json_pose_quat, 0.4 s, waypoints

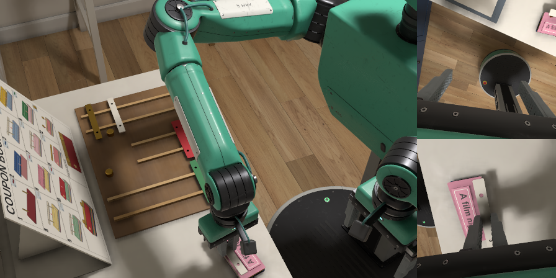R 549 59 50, 0 -1 -100, 100 -3 0, 15. L 401 280 233, 0 0 -100, 0 -100 0, 110. Base. Camera 905 539 1059, -36 -56 -75, -84 54 0
{"right": {"position": [0.549, 0.059, 0.050], "rotation": [0.003, 0.717, 0.697, -0.005], "gripper": 0.015}, "left": {"position": [0.401, 0.280, 0.233], "rotation": [0.000, 1.000, 0.000, -0.001], "gripper": 0.110}, "base": [0.000, 0.000, 0.000]}

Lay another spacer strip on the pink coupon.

{"right": {"position": [0.544, 0.060, 0.044], "rotation": [0.003, 0.721, 0.693, -0.005], "gripper": 0.008}, "left": {"position": [0.401, 0.279, 0.233], "rotation": [0.000, 1.000, 0.000, 0.000]}, "base": [0.000, 0.000, -0.001]}
